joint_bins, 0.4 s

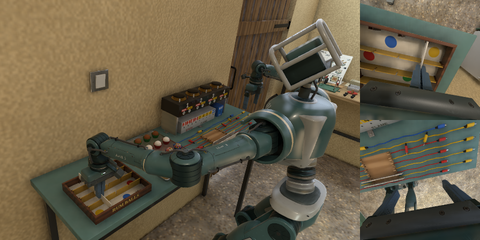R joints 96 72 -80 123 -80 103 -128, 357 -302 177, 0 -1 -100, 0 -100 1, 110. L joints 77 79 -83 67 90 -82 -12, 423 612 46, 3 0 -100, 0 100 0, 2. Torso joints 378. Base. Camera -226 1010 731, 56 -69 -45, -74 -67 10

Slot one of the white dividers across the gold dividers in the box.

128 128 128 128 128 128 128 255 126 127 127 126 129 129 127 0 128 128 128 128
